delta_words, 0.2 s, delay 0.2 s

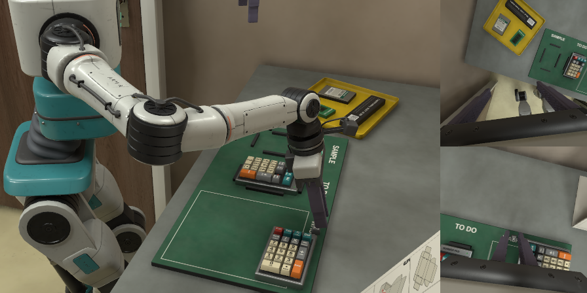R 212 728 896, 25 97 -5, -22 0 -98, 24. L 77 480 1459, 0 100 0, 15 0 -99, 128. Base. Camera 1580, 0 53 85, 100 -1 0

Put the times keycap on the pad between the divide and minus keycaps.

R right 1 down 5 near 2 tipaway 0 L right 0 B500500500
